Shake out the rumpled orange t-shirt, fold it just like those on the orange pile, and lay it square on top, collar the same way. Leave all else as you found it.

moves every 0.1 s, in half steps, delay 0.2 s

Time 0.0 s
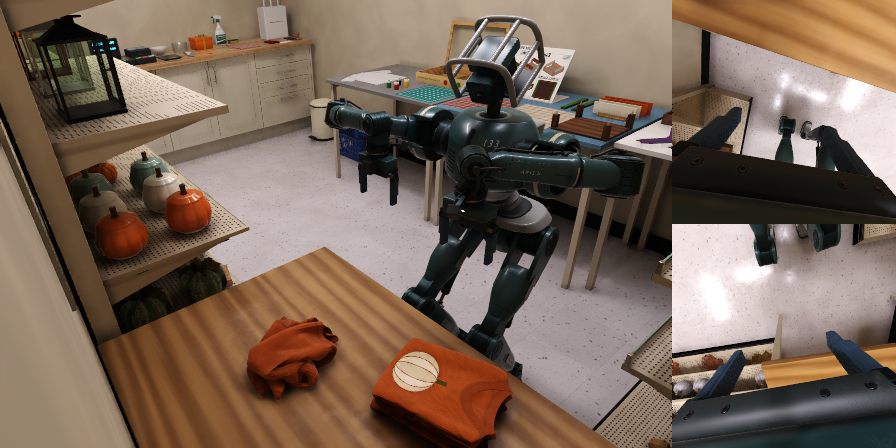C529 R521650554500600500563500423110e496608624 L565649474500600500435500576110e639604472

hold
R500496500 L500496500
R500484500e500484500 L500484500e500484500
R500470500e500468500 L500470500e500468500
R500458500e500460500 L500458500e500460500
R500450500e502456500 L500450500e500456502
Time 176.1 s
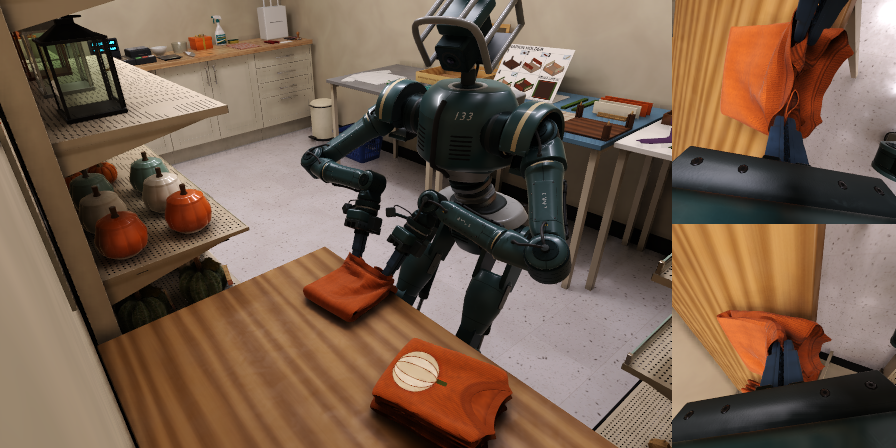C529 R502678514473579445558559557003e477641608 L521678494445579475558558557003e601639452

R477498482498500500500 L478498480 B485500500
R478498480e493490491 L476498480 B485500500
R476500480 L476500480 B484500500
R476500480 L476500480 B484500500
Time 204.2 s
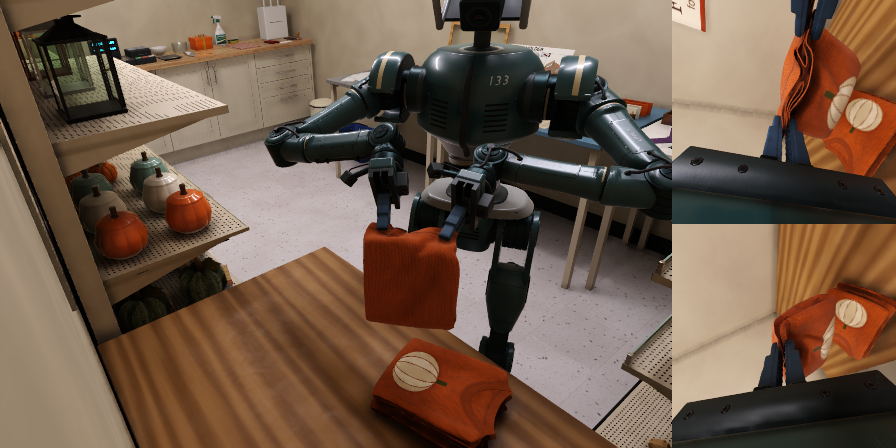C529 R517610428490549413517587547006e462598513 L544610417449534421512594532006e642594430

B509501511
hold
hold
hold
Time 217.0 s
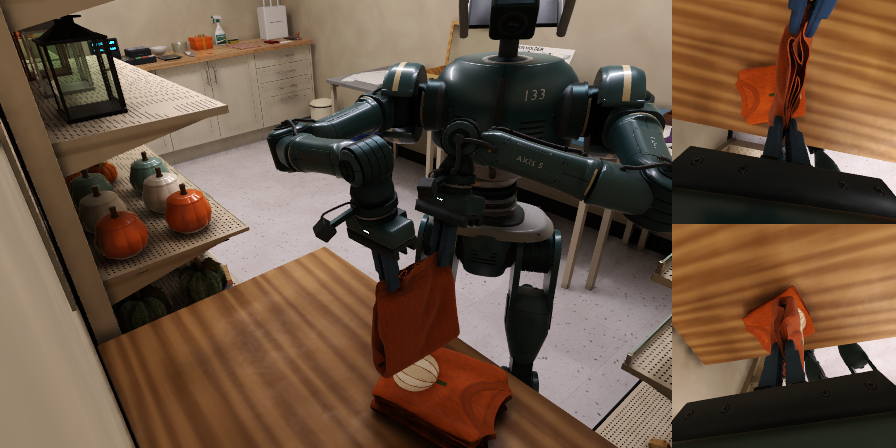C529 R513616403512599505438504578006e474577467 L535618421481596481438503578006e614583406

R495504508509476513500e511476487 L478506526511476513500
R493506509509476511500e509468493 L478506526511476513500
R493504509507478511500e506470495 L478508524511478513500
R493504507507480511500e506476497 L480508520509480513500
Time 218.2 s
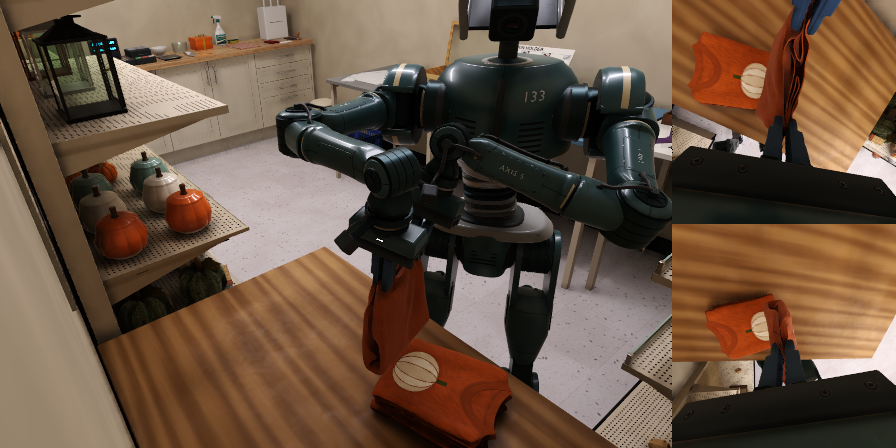C529 R510618406494599516419486557006e478569463 L527621430470595487419483556006e609591409

R498504502 L498504502
R496508502 L496510504
R494514503500498500500 L492516505
R494518505 L487518507
R492522505 L485522509
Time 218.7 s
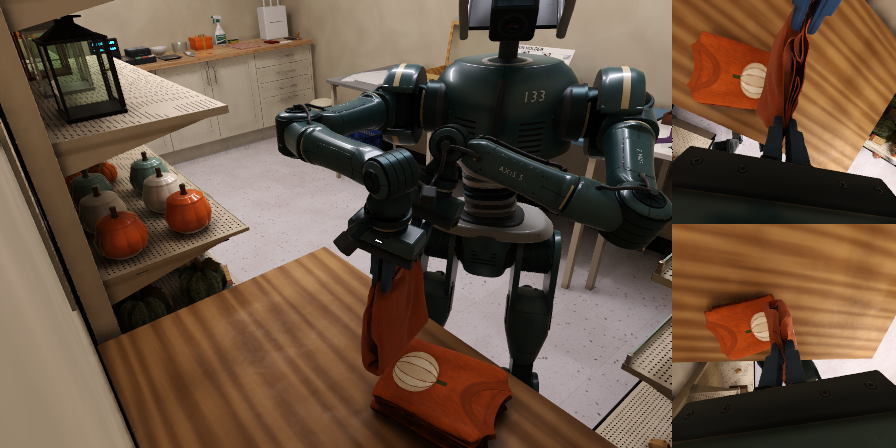C529 R510620407495599516419486556006e477569464 L526623431471595487419483556006e608592409

R492524505 L487524507
R496526504 L494526505
R498528500502500500500 L496530504
R502528498502500502500 L498528500502500502500
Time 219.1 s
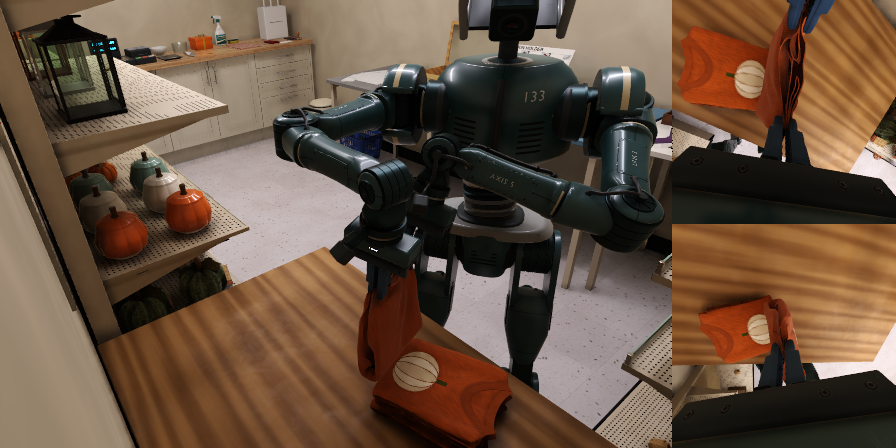C529 R508625408494599516419486556006e476572465 L524628433471595487419483556006e606595411

R504528498 L502528496502498504500
R508524497502498504500 L508524495504498504500e522510496
R511520493 L513520493503500506500
R515516489501500506500 L517514489505500508500
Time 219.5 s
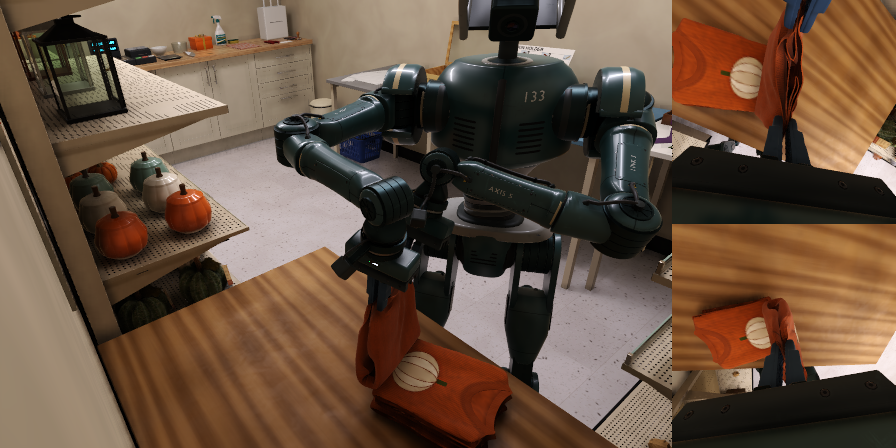C529 R509631407493598517419485556006e477574464 L524634432469594488419481556006e609598411

R517512487501500508500 L519512486507500509500
R519510486501498508500 L521508486507500511500
R521510486503498506500 L521508486507500511500
R521508486503500506500 L521508484507500511500
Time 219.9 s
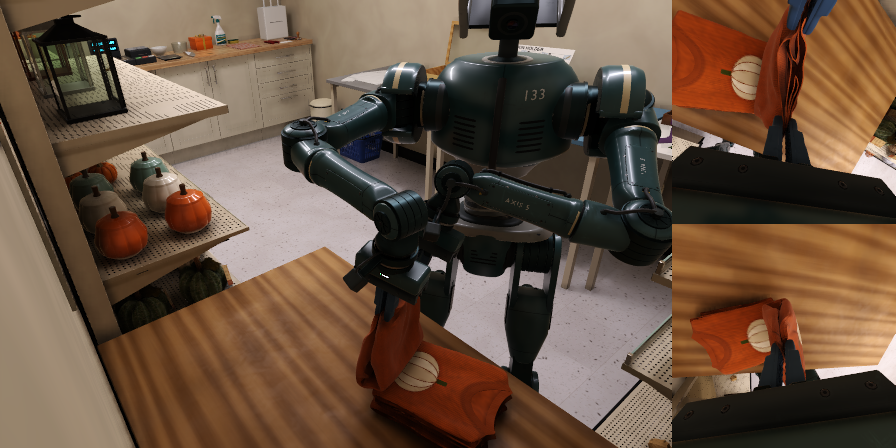C529 R512634405489598518419480556006e482575459 L528637430463593492421474555006e618602409

R521510486501500506500 L521510484509500511500
R521512486501498506500 L521510486507500509500
R519512486501498506500 L519510486507500509500
R519512486501500506500 L519512486507500509500
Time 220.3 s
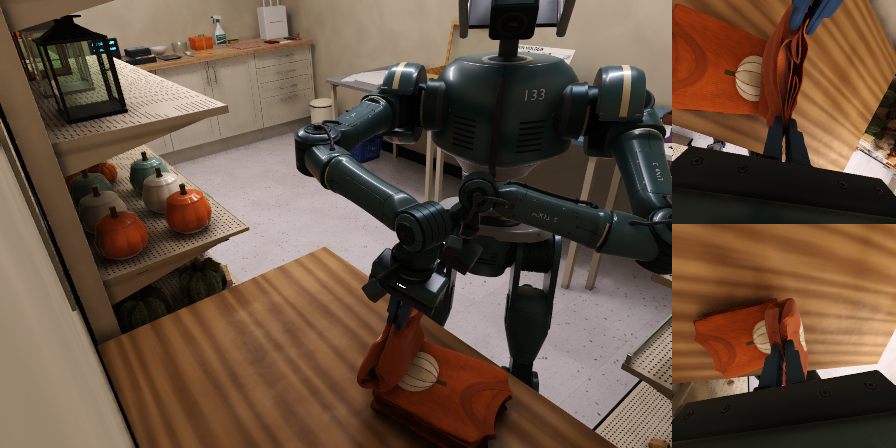C529 R518637401484597520420475555006e489576455 L533639426455589497424464553006e628606409

R521514486503500506500 L519514486505498508500
R521516486503500506500 L519514486505498508500
R521514486501498506500 L519514486505500508500
R519514488501498506500 L519512488505500508500
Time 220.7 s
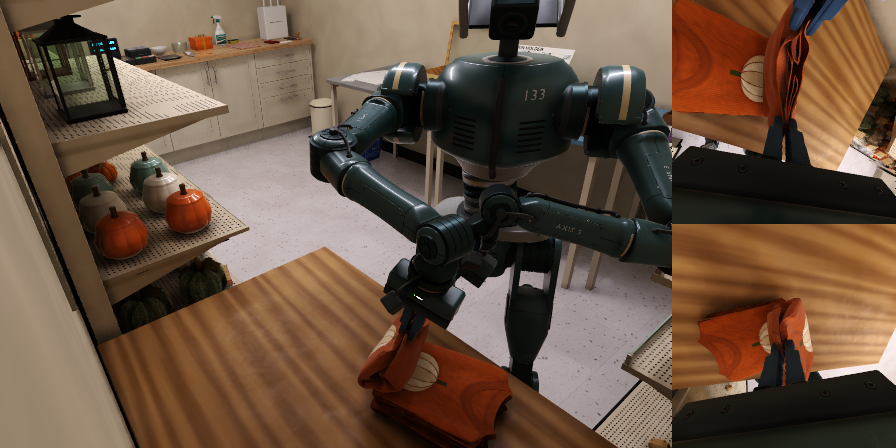C529 R522639398480595522421471554006e497578450 L537642423450587500426457551006e637609410

R517514489501500506500 L517512489505500506500
R513510491502500504500 L513510491504500504500
R509506493 L509506493504500504500
hold
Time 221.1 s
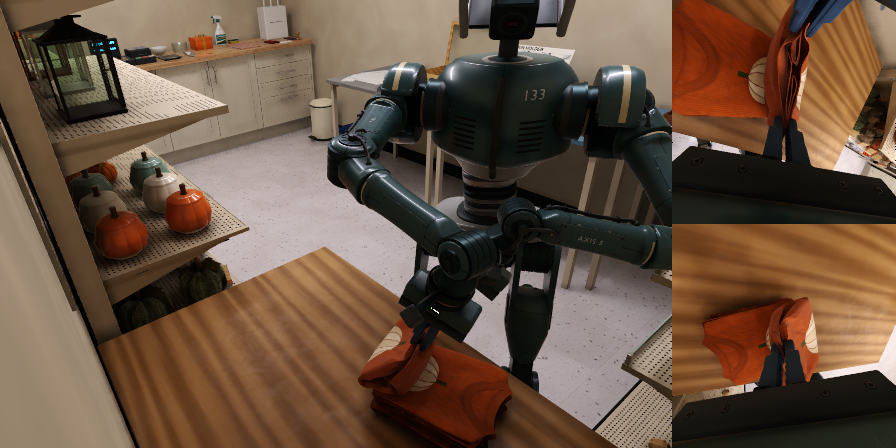C529 R526642396476594523422467554006e503579448 L541645421446584504428452550006e645611411

hold
R500500500
hold
R502500500502500502500
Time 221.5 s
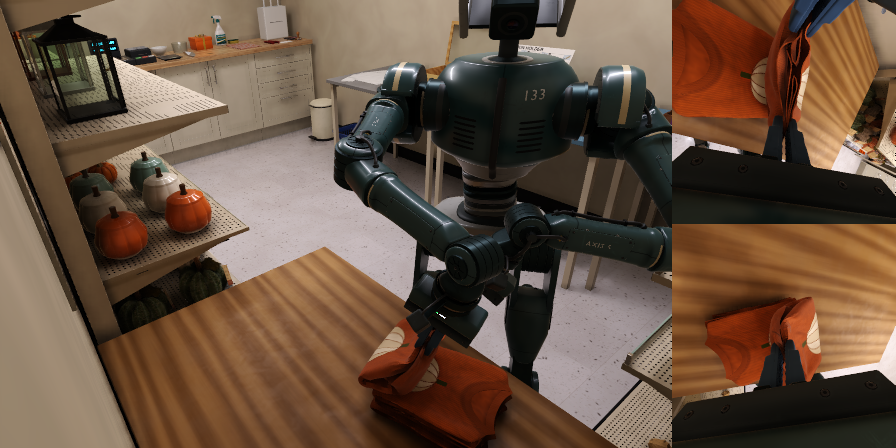C529 R526643395475594523422467553006e504580447 L542645420445583505429450549006e646611411

hold
hold
R502502498 L502502498500500502500
R506506495 L506506497
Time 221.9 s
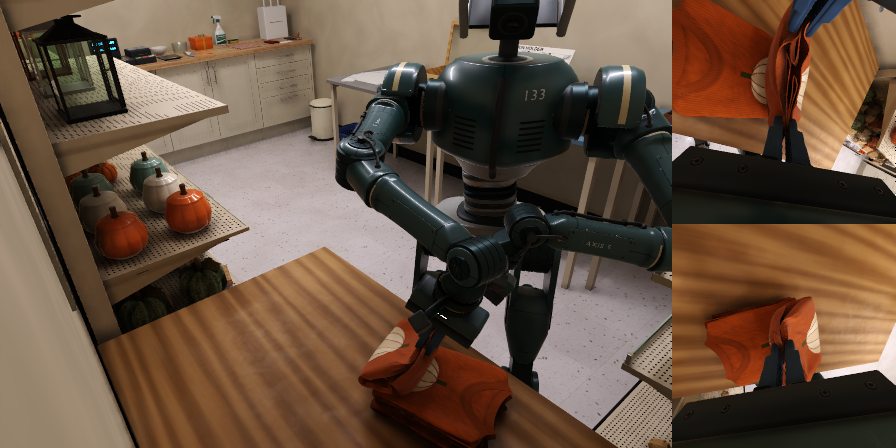C529 R527643395475594524423466553006e505580447 L542645420445583505429450549006e646611411

R511510491 L513510493502500504500
R515512489498500502500 L515510491503500506500
R519514488 L515512489503498506500
R519514488498498502500 L517514487503498506500
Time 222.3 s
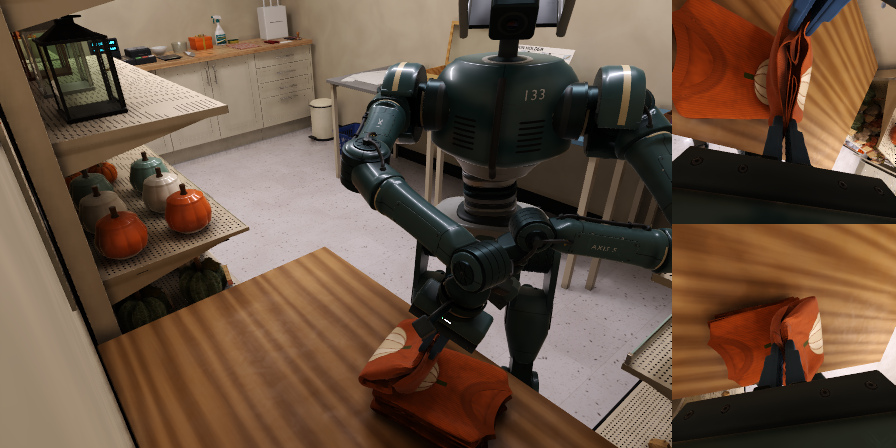C529 R529645393474594523423466554006e509581446 L544647418442581505430447549006e650612413

R519516488498498502500 L517514487503500506500
R517516487 L517514487503500506500
R517516487498500502500 L517516487505500506500
R517518487498498502500 L517516489505500508500
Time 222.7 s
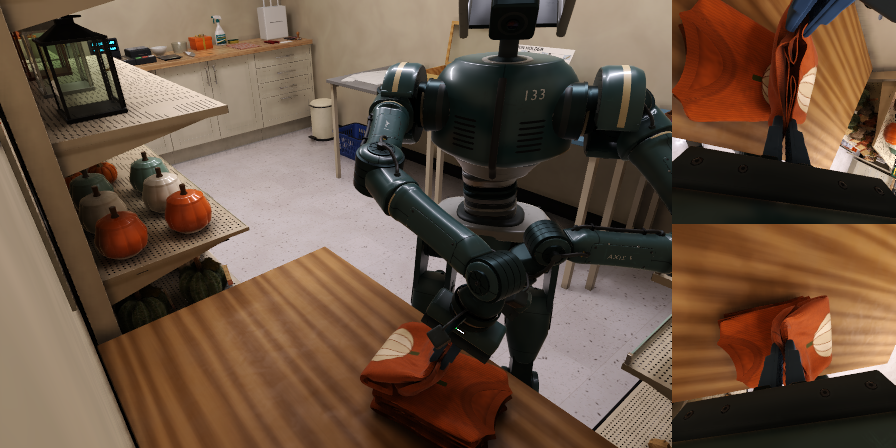C529 R533648391473594522423466554006e515583445 L548650416439579507432444547006e656613415

R517520487496498502500 L517516489503498506500
R517518487 L515516489503498506500
R517518487496498502500 L515518489505500506500
R515520489494498500500 L515518489505500506500e520496506
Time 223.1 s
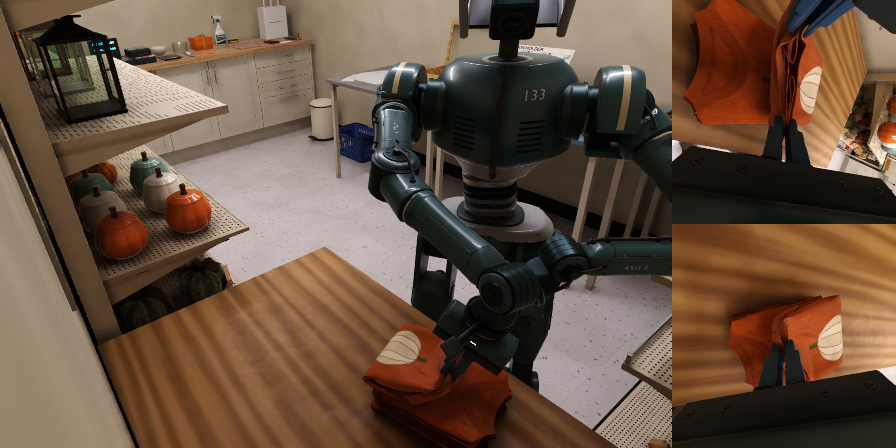C529 R537653387472594519423466554006e522585444 L552654413435575509435438545006e661614417

R515520491 L513516489503500506500
R513518491496498500500 L513516491503500506500
R511512491 L511512493504500504500
R506508495 L506508497
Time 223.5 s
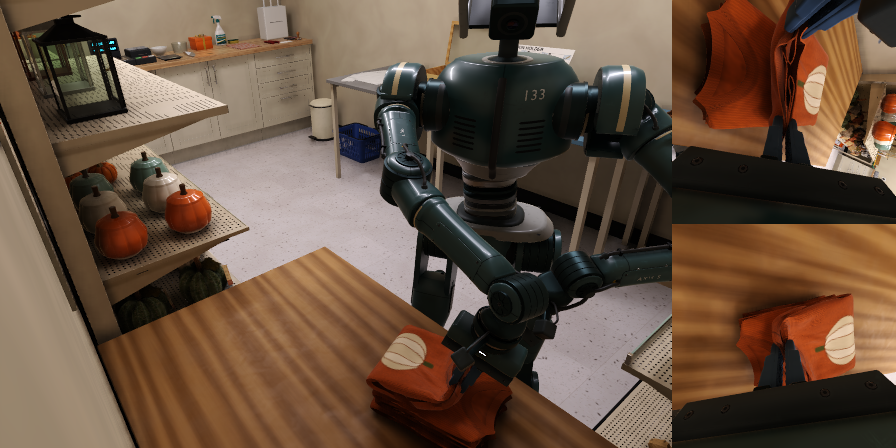C529 R540657385472595516422468554006e526587444 L555658411431572512438434543006e666614419

R504506498 L502504498502500502500
hold
hold
hold
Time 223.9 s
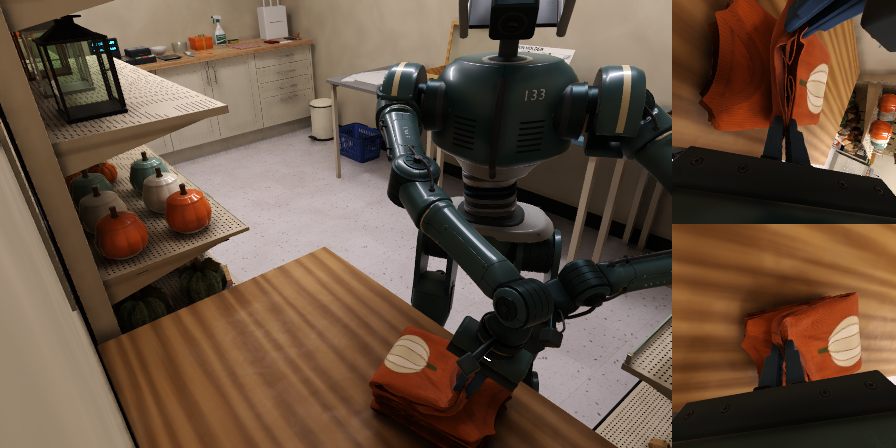C529 R541658385472595516422468554006e529588444 L555659410431571512439433542006e666614420

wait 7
R502502498498500500500 L504502498500500500500
R504506496496500500500 L506506499498500498500
R508508497496498500500 L508510497498500496500
R510510495494498498500 L512510495496502496500
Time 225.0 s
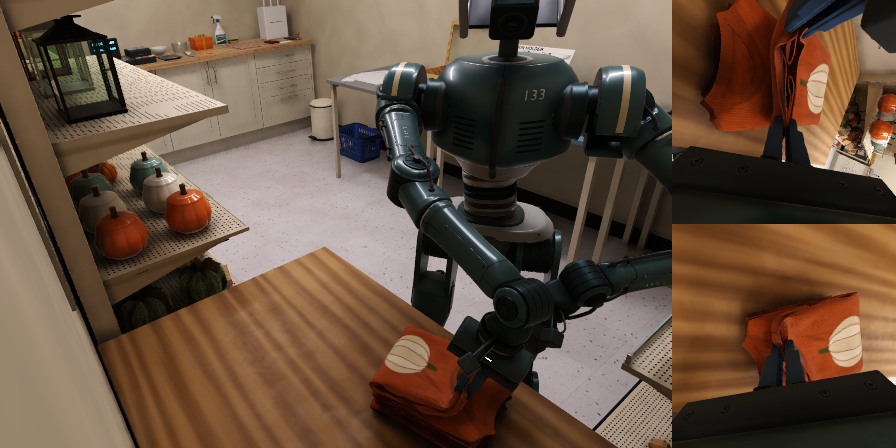C529 R542659385473595514422469554006e529588444 L556659410431572512438434543006e667614420

R513514493492500497500 L515512493497502494500
R513516493492500497500 L515514493497500494500
R513516493494498498500 L513514493497500494500
R510516495494498496500 L512516495496500496500
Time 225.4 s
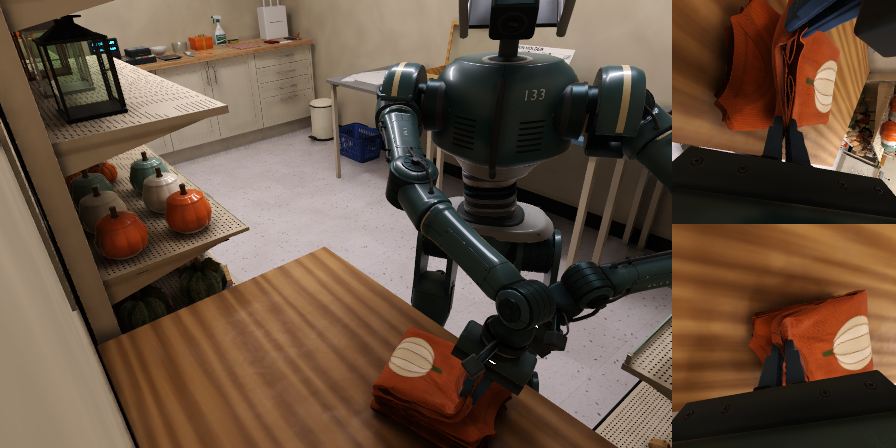C529 R545662383475596509421474555006e528590444 L559663409435575510435439545006e668613420

R510514495494500496500 L510516495496500496500
R508514495494500498500 L508514495498500496500
R508512495496498498500 L506510497498500496500
R506508497 L506508499
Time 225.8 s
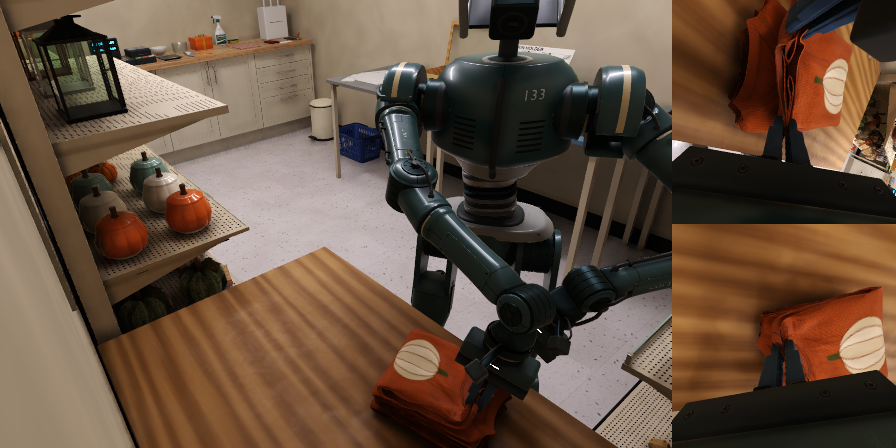C529 R546665382477597505420478556006e528591445 L561666408437578508434442547006e668613420

R504504496498500498500
hold
R500502500
hold
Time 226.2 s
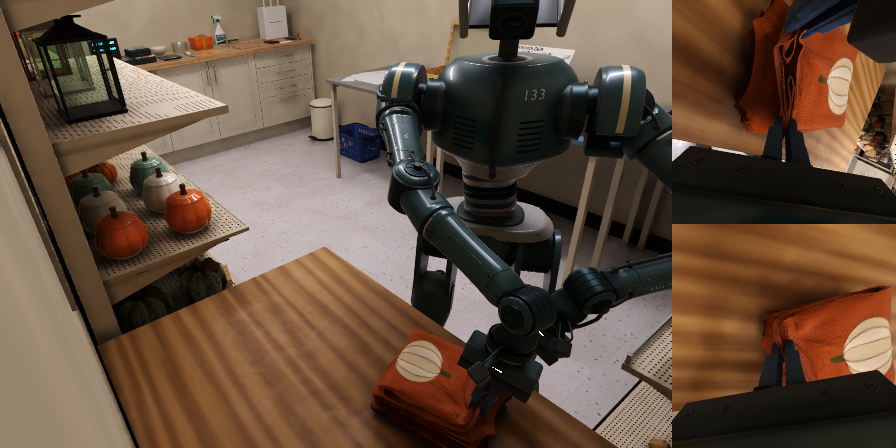C529 R547666382477597504420479556006e529592445 L562666407438578508433443547006e668613420

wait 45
R498502500500500500500 L498502500
R496502500502500500500
R494502501504500502500 L496502502502500502500
R494504505504500504500 L494502503504500504500
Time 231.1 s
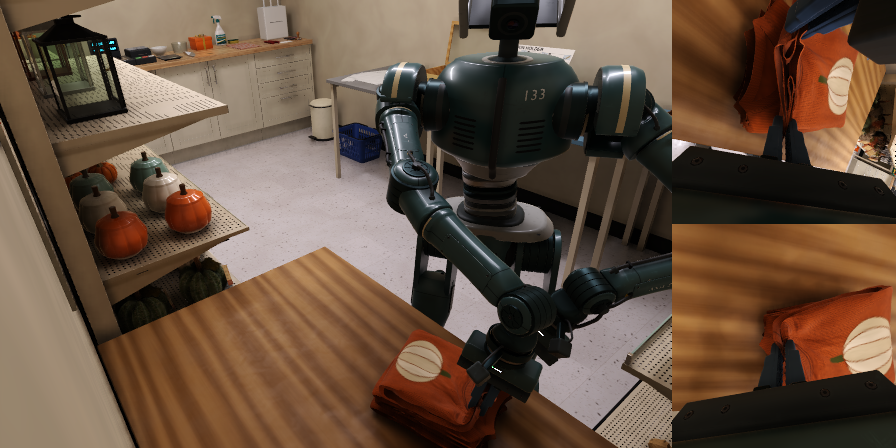C529 R547666382477597505420479556006e529592445 L562667407438578508433443547006e668614420

R491504507504500504500 L494502505503500506500
R490502505506500504500 L492502505503500506500
R490502505505500506500 L492502505504498504500
R492504505505500506500 L494502503504500504500
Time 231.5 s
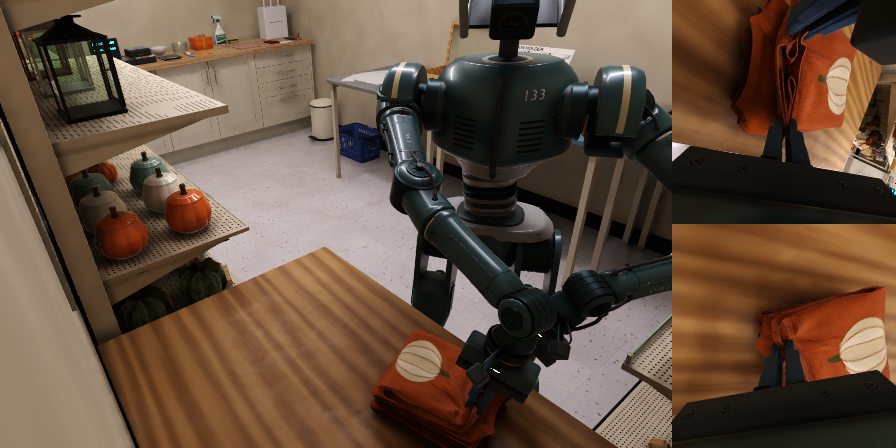C529 R545666383475596508421475555006e531592445 L561667408436576509435439546006e668615421

R492504505 L494502503504500504500
R494502503502500502500
hold
hold
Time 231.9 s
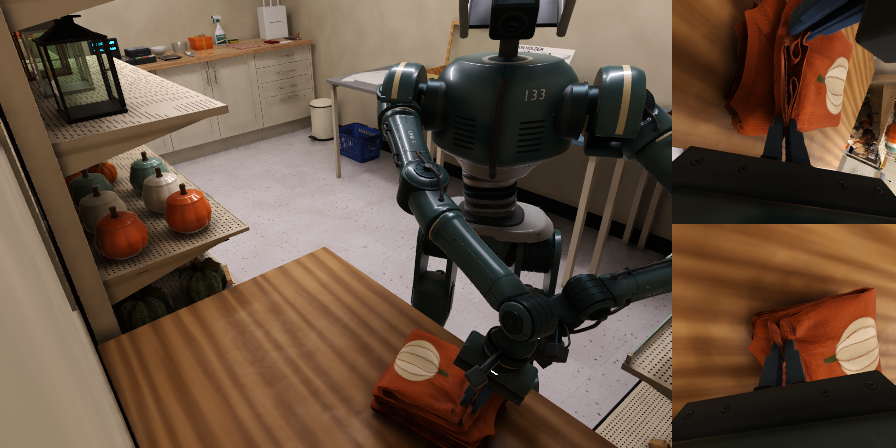C529 R544666384472595511422470555006e533593445 L559667409433574510436437544006e668616421

hold
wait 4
R504500496500500498510 L504500498498500500510
R508498495498498496516 L508498495498500498516
R508498495496498496500 L508498495496500496500
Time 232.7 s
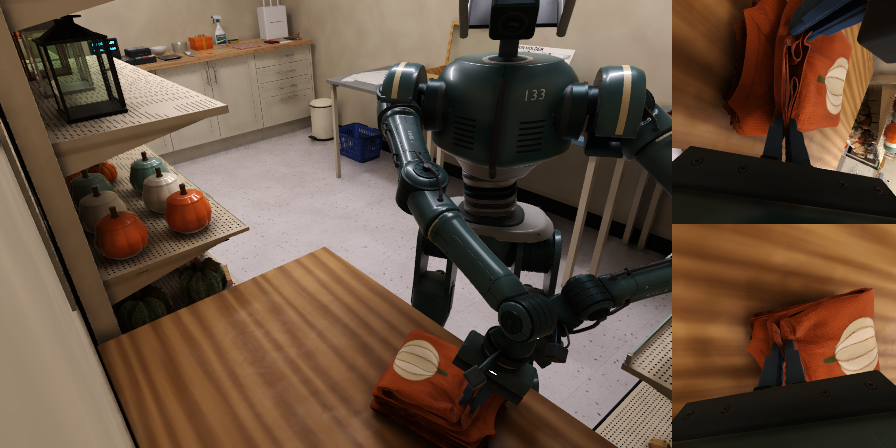C529 R544666384472595511422471555010e534593445 L560667409434574510436437544011e668615421

R506498495497500494509 L506496495497500494509
R506498495497500494500 L504498496497500494500
R508496495496500496500 L504498496497500494500
R508496497496500496500 L506496495496502496500
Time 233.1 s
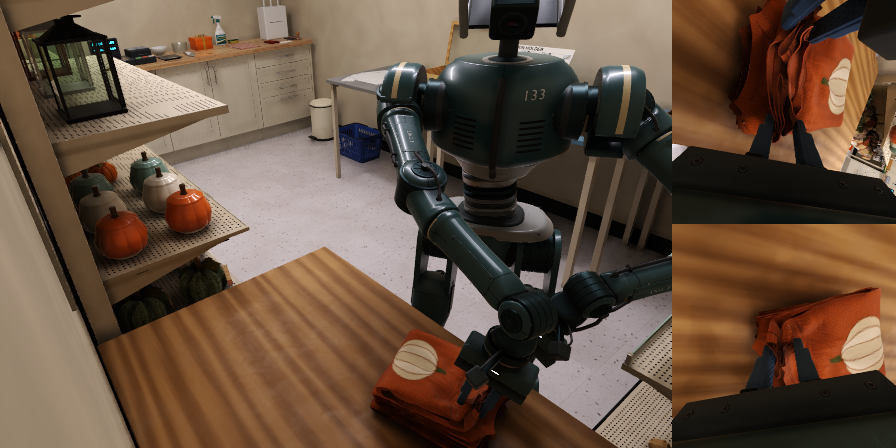C529 R545666383476597509420475555028e531592445 L561667408437577508434441546028e668614421

R506496497496500496500 L511494493497502494500
R509494493497500494500 L515492489495500490500
R513492491497500494500 L519490488493500487500
R515492489495500494500 L521488486491502487500
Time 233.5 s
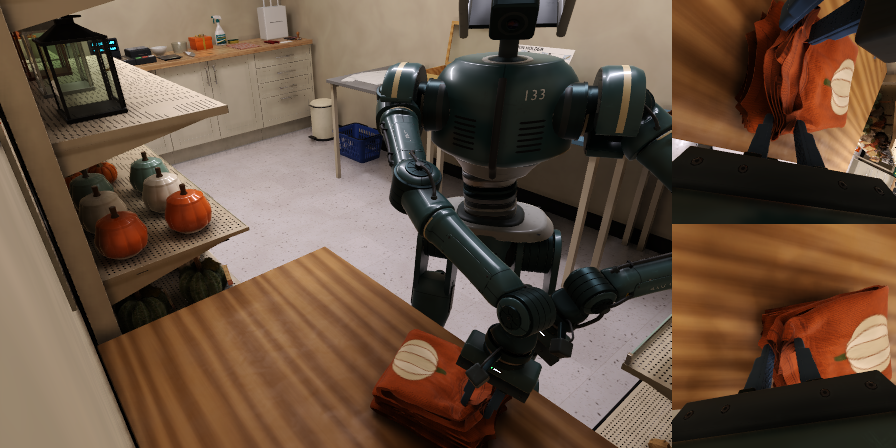C529 R547665382480598506419480555028e529591445 L564666406441581506431446548028e668612419

R517490487495500492500 L523488484491502485500
R515488489495500492500 L521486484493500483500
R515486491495500492500 L517484487493500483500
R511484493495500494500 L513480491493502487500
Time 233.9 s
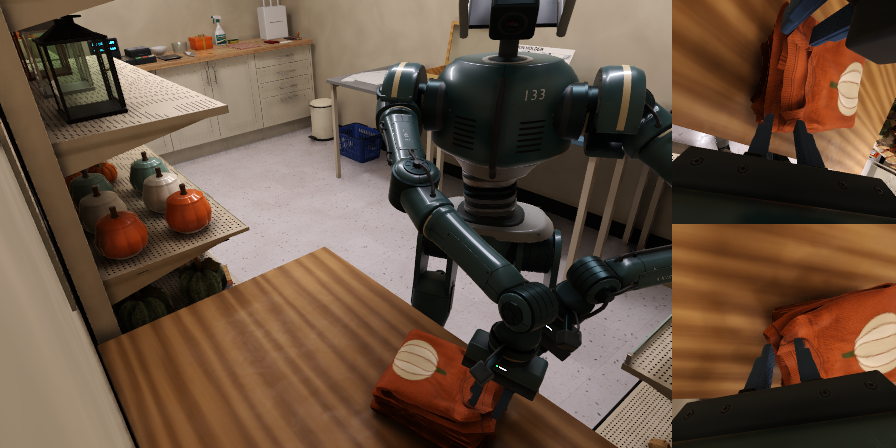C529 R550663379485599503418486556028e529590444 L568663403449586502426456551028e669609417

R506480495497500494500 L508478495493502489500
R502476498 L504474498493500491500
R498472502500500496500 L498472502495500492500
R496470502 L496472502495500492500
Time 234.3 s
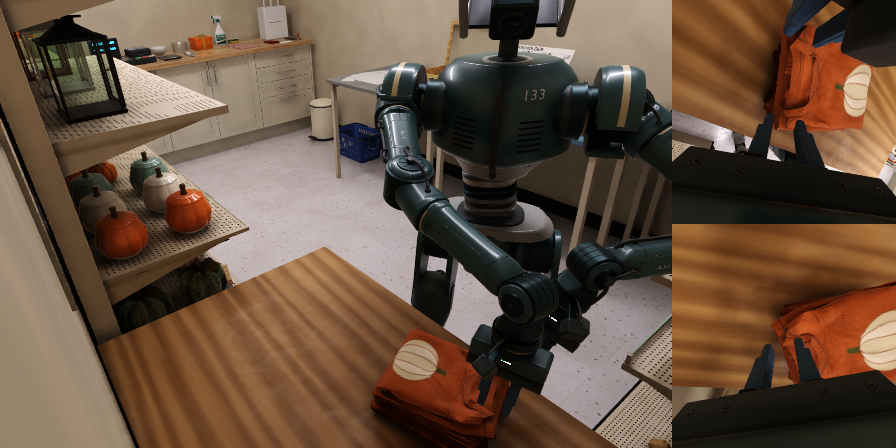C529 R553658378490599499418492556028e525588444 L570658401458591497423467554028e667606415

R498470502500500496500 L496470504495500494500
R496472504 L496472506497500494500
R494472505 L494472505497500494500
R492474505500500498500 L493474509497500494500e485484487
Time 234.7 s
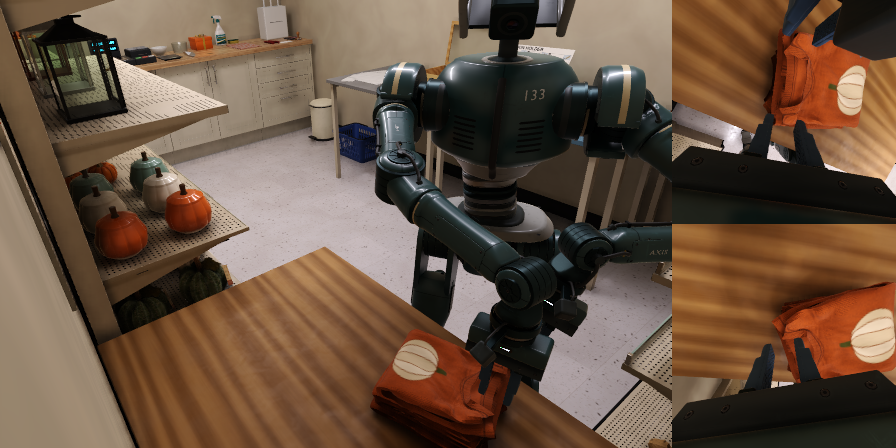C529 R552651378492600500418494556028e521584444 L570651402464593493421473555028e664604413

R492472505 L493474509496500496500
R491472507 L491474511498500496500
R491474507 L491474511498500496500
R490474505500500498500 L491472511496500496500
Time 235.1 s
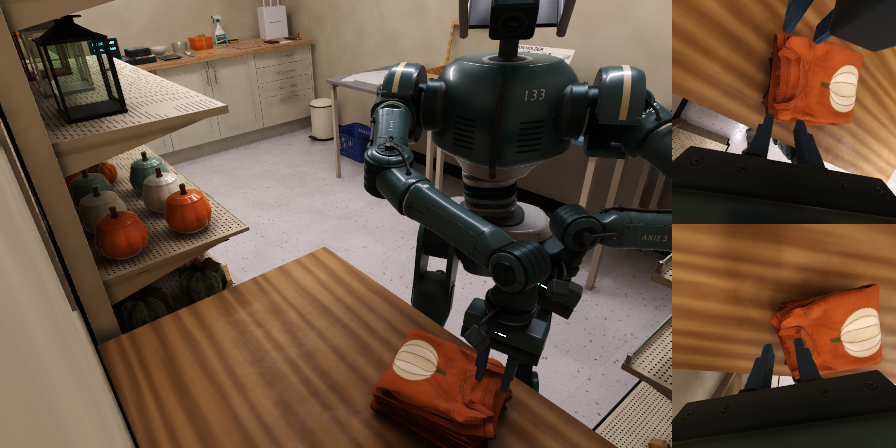C529 R550645380493600499418495556028e516581444 L568645404467594491420477556028e660601410

R490474505 L491474511496500496500
R491474507 L491474511496500496500
R491474507 L491474509496500496500
R492476505 L493476509498500496500
